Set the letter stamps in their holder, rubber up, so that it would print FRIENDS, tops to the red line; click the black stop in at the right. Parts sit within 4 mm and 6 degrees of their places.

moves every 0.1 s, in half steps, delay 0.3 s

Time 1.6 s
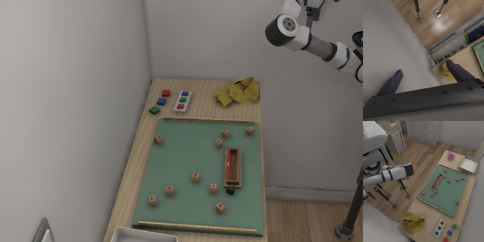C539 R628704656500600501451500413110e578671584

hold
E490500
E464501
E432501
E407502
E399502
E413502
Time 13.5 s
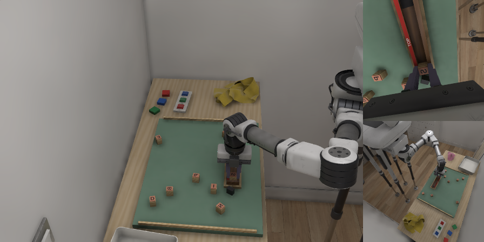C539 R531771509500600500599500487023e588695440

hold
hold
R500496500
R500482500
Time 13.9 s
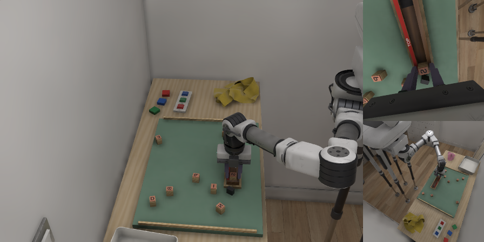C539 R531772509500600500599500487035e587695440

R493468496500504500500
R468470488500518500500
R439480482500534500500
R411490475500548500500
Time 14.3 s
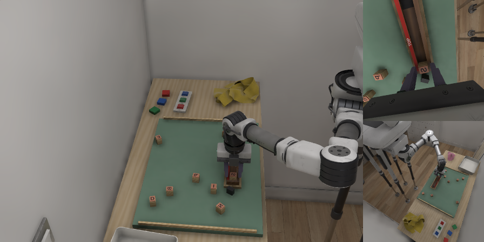C539 R531769509500600500599500487035e588694440

R397498468500556500500
R393502467502560500500
R393502467502560500500
R391502466500560500500
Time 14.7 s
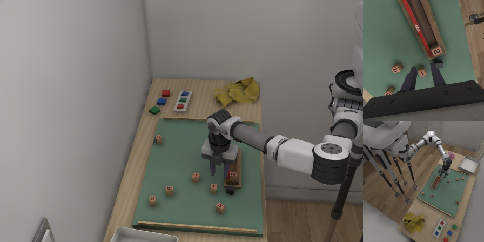C539 R516765504500600500591499459035e583694443

R390502468500560502500
R391502466500560502500
R391502466500560502500
R396508470500558502500
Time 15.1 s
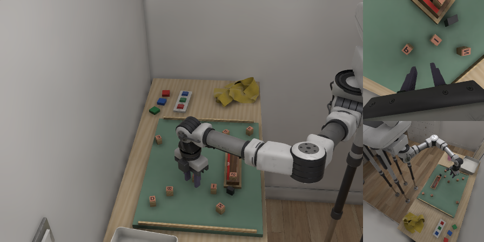C539 R492765497501600500564499423035e571699449

R404514471500552502500
R431522478500536502500
R460524487500522502500
R483516494
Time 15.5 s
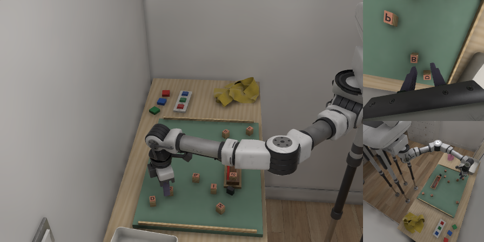C539 R469766490501600500526500403035e557703462

hold
hold
hold
hold
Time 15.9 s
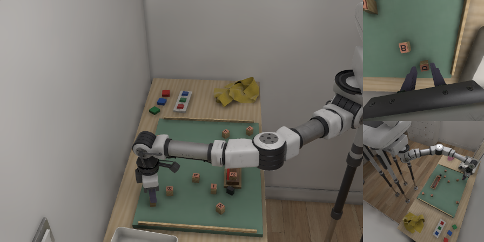C539 R461769488501600500511500401035e550707470

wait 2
R495502497500502500500
R491502494500504500500
R495510497
R498516500
R500520502
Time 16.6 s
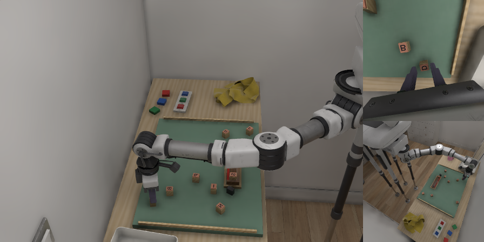C539 R461769487500600500511500401035e550707471

R500520502
R500514500
hold
hold
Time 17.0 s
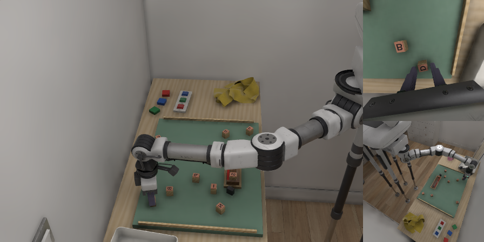C539 R460772487500600500510500401035e549709471

hold
R500500500500500500465
hold
hold
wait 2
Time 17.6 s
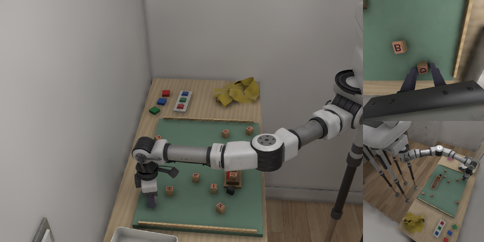C539 R460774487500600500510500401035e549710471

hold
R500488500
R500468500
R504450501500492500500
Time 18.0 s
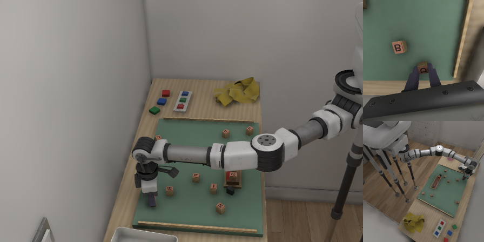C539 R460774487500600500510500401023e549710471

R511444505500478500500
R524454510500454502500
R541474516500426502500
R553490520501408502500
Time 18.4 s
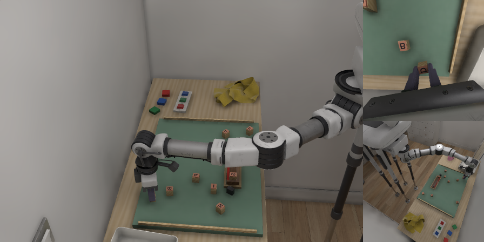C539 R461766487500600500515500401023e550707471

R557498521503400503500
R557498521503398503500
R557498521503398503500
R555500521504396501500
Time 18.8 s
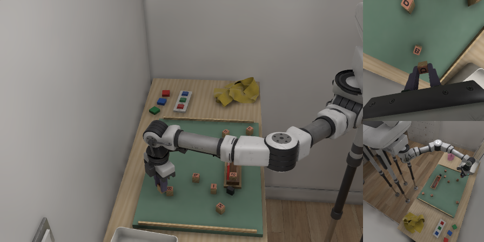C539 R470762491498600500566502425023e556701463

R555500521506396501500
R556500523505398503500
R557500521505398503500
R557498521508398502500
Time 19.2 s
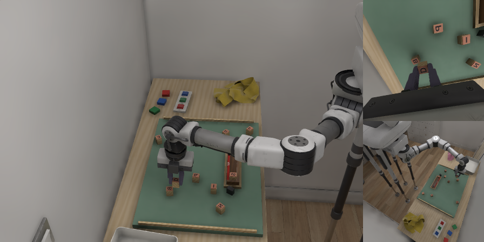C539 R483761495495600501600505493023e565697454

R555498521510398502500e536482480
R555500521510398502500e533482483
R557500521510398500500e532480485
R557498521510396500500e532476487
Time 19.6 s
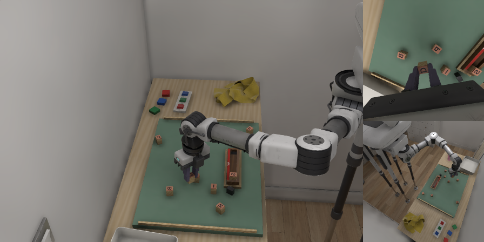C539 R495761500491600501577506564023e573692449

R555498521512396503500
R555500521512398503500
R556500523512398501500
R556500523514398501500e527490490
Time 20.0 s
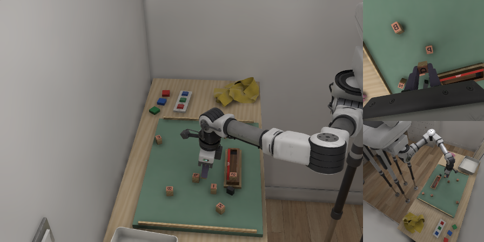C539 R507761505488599502510500600023e581688446

R557500521514398501500e527514482
R555500519514400501500e524508487
R553500520514404501500
R545504519514418501500
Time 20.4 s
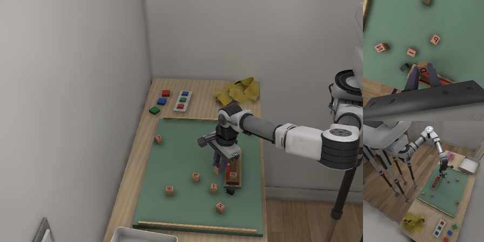C539 R520762510485599502439489578023e587683444

R532510512510440500500
R517510506506466499500
R507504504502486499500
hold
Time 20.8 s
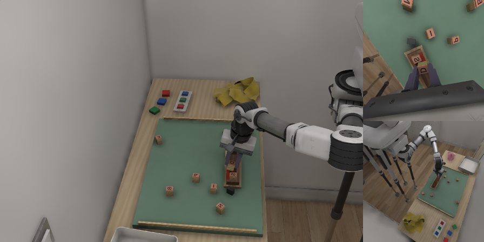C539 R531762514482598502404483523023e592682442

hold
hold
hold
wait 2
R500520500500498500500
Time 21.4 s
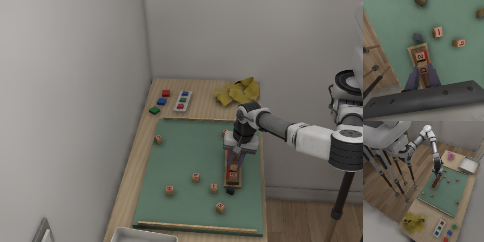C539 R532763514483599502402483513023e592682442

R500538500
R502534499500498502500
R502520499500498500500
R500512498498500489500
R497510497497500479500
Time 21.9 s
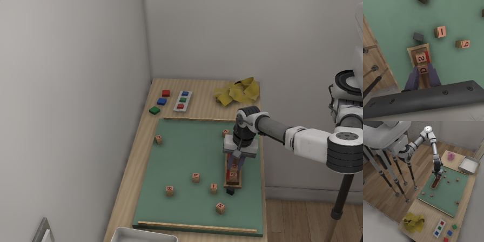C539 R532768514483599502402483512023e591684442

R497510497497500477500
R498508500498500481500
R500506500498500489500
hold
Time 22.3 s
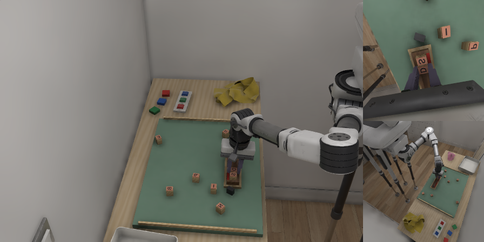C539 R532771514493600500401493511023e587685443

hold
R500502500500500498512
hold
hold
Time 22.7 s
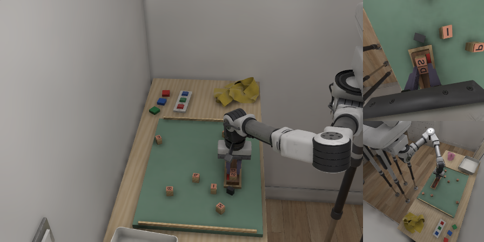C539 R532772514499600499401499511023e583686445

hold
hold
hold
R500490500
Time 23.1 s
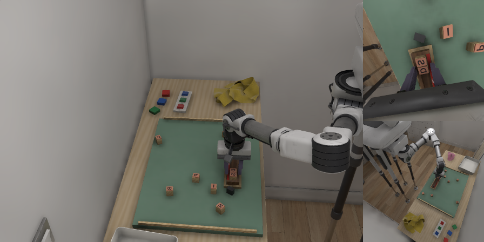C539 R532772514500600499401500511035e583686445

R499472498500502502500
R491464477500512500500
R480472446502528500500
R468486417502544500500
R460494398502556500500
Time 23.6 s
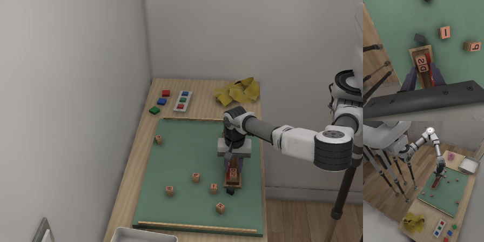C539 R531768513499600499401500513035e584685445

R460500390500560500500
R460508390500560500500
R467516410500550500500
R479524442500534500500
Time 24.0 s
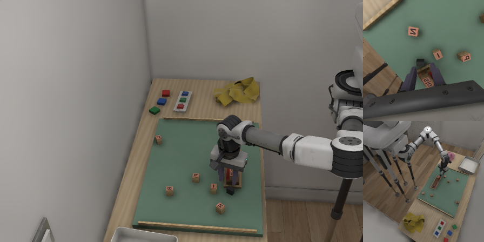C539 R524765494500600500411499546035e593686440

R488522471500518500500
R494510488
R499502498
hold
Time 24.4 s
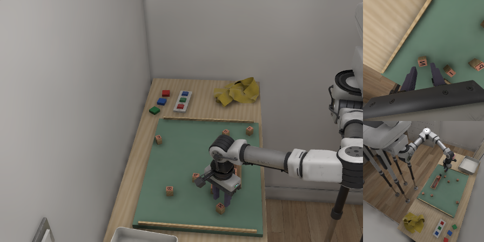C539 R518769477500600501430500572035e597692437

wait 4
R499508504
R499518504500502500500
R500526502
R501528502e497520497
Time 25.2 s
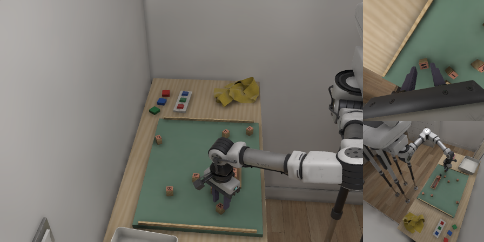C539 R518769476500600500431500572035e597693437

R500518502
R500506500
hold
hold
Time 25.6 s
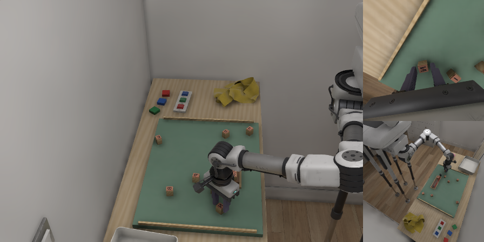C539 R518774477500600500432500573035e596696436

R500500500500500500465
hold
hold
hold
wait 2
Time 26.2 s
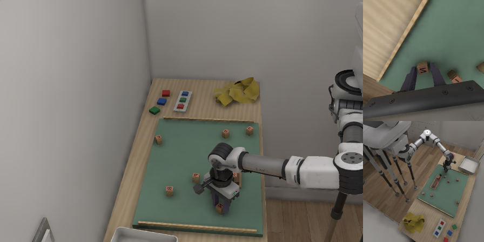C539 R518775477500600500432500573035e596697436

R500496500
R500480500
R500462502500498502500
R504446511500494502500
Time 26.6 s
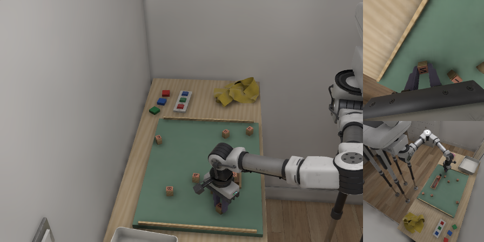C539 R518775477500600500432500573023e596697436

R512440529500486502500
R523456561501470506500
R532478592504458511500
R537492607506450512500
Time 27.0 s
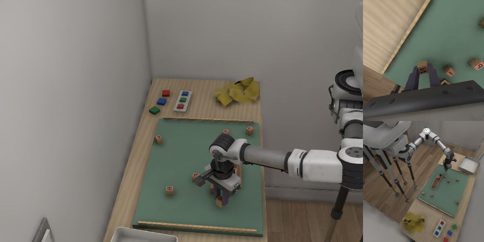C539 R518766479499600500429499571023e597692437

R538496609506448512500e478480513
R537500605506450512500
R535504598508452510500
R525508576506464508500
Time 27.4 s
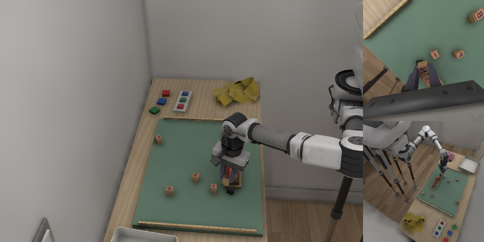C539 R525761499491600501411491544023e597685439

R517510549505476505500
R509506523503488503500
R503502507502496500500
hold
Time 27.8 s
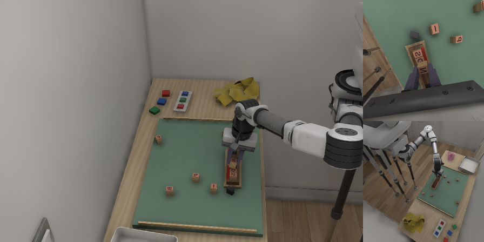C539 R532762518483599501403483515023e590682443

hold
hold
hold
hold
R500520498
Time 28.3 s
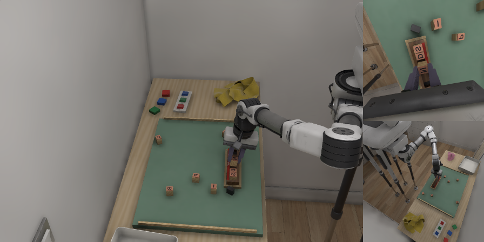C539 R533763520482598502402482512023e588682444

R500538498
R502532499
R502518499500500498500
R500512498498500489500
R497512497497500479500
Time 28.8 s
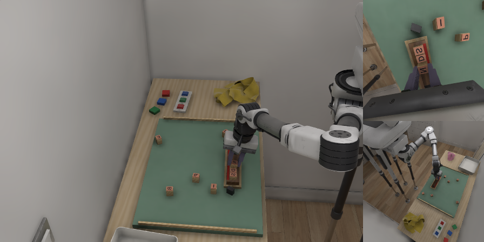C539 R533768519483598502402483511023e587684443

R497512497497500477500
R496508499498500481500
R498504500498500489500
hold
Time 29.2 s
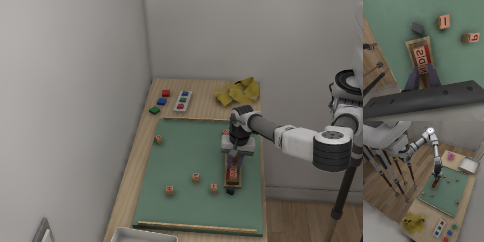C539 R532771519493600501401493512023e583685445

hold
hold
R500500500500500500512
hold
hold
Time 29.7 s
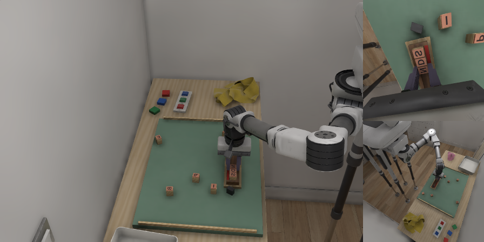C539 R532772519500600500401500512023e580686446

hold
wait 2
R500490500500502500500
R500472502500504500500
R488466507500520500500
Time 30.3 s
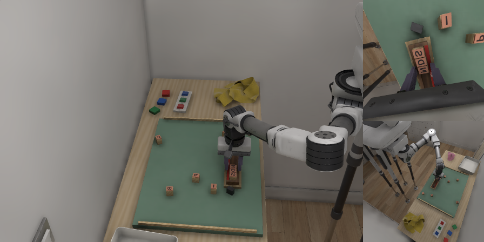C539 R532772519500600500401500512035e580686446

R471474520500550500500
R456486529500576500500
R449496535502590500500
R446500539502598500500
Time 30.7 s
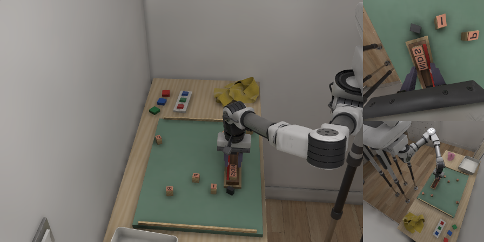C539 R531767519499600500402499518035e580684447

R443500540500600500500
R444500538500600500500
R446502539502602500500e452532538
R444502538502602500500e457532535
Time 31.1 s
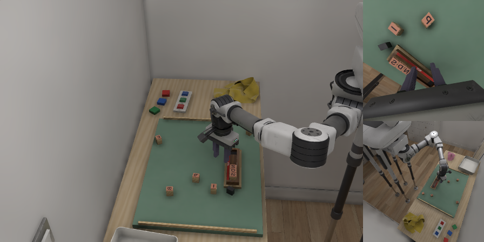C539 R521765527500600500433499574035e570689453

R444500538502600500500e458526539
R444500538501600502500
R444500538501602502500
R444500538500602500500
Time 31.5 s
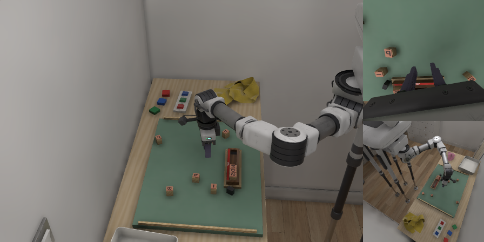C539 R508765535500600500503499600035e559695461

R446502539500600500500
R446502539502600500500
R444500538502600500500
R444500538502602500500
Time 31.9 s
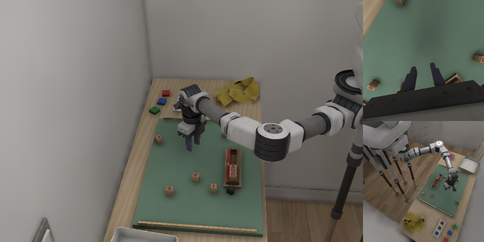C539 R496765544500600500571499571035e550699472

R444502538502602500500
R444502538502600500500
R444500538502600500500
R446502537501600502500
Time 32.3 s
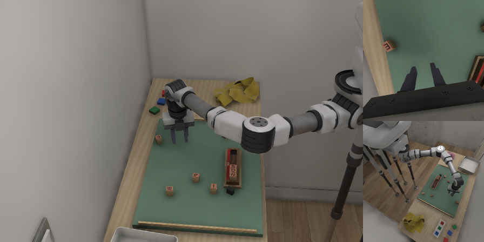C539 R484765552501600500600499502035e543703484

R448506537501598502500
R456514531502580500500
R471522520500554500500
R484522509500530502500
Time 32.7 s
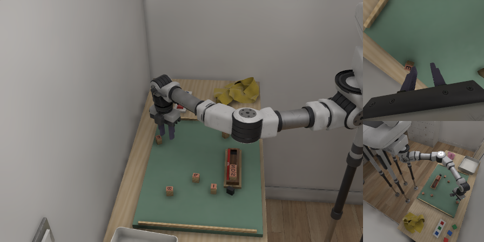C539 R471765561501600500575499433035e537705499

hold
hold
hold
hold
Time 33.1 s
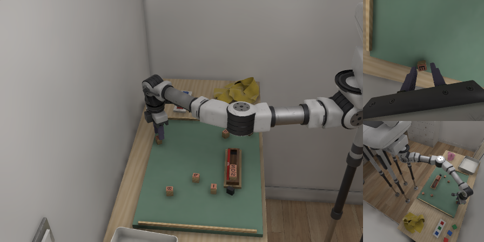C539 R465769566501600500539499408035e535708510

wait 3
R499506504500502500500
R497512505500504500500
R497522503
R500526502
